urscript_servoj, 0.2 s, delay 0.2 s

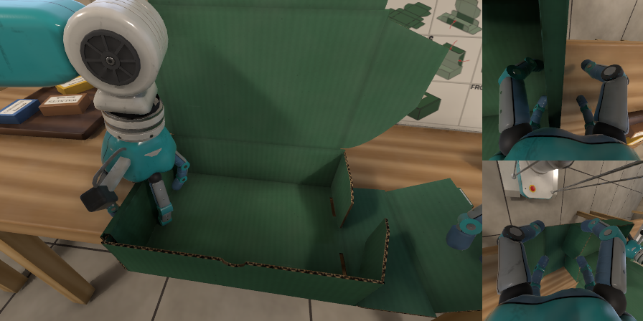R joints 22 70 -47 137 78 -58 8, 253 -193 854, -6 55 -83, 64 66 39, 75, tips 0 -44 124, 44 0 123, 0 44 123, -44 0 123. L joints 51 37 -70 109 56 -97 34, 363 174 781, 0 17 -99, -73 68 12, 76, tips 0 44 123, 44 0 123, 0 -45 123, -44 0 123. Torso joints 451. Base. Head 7 42. Camera 158 10 1051, 74 9 -67, 12 -99 0
servoj([0.3860, 1.2218, -0.8140, 2.3972, 1.3691, -1.0184, 0.1453]) # right
rq_move(104) # right
set_thumb([0.000, -0.044, 0.124]) # right
set_index([0.044, 0.000, 0.123]) # right
set_middle([0.000, 0.044, 0.123]) # right
set_ring([-0.044, 0.000, 0.123]) # right
servoj([0.8856, 0.6506, -1.2166, 1.8944, 0.9805, -1.6938, 0.5989]) # left
rq_move(102) # left
set_thumb([0.000, 0.044, 0.123]) # left
set_index([0.044, 0.000, 0.123]) # left
set_middle([0.000, -0.045, 0.123]) # left
set_ring([-0.044, 0.000, 0.123]) # left
set_torso([0.451])
set_base([0.000, 0.000, 0.0000])
set_head([0.1217, 0.7313])

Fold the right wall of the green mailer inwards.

servoj([0.5423, 0.9543, -0.9972, 2.4151, 0.9868, -1.3957, 0.6069]) # right
set_ring([-0.045, 0.000, 0.123]) # right
servoj([0.8798, 0.6271, -1.2435, 1.8640, 0.9581, -1.6920, 0.6063]) # left
rq_move(82) # left
set_index([0.066, 0.000, 0.123]) # left
set_middle([0.000, -0.054, 0.123]) # left
set_ring([-0.045, 0.000, 0.124]) # left
set_base([0.000, 0.000, 0.0001])
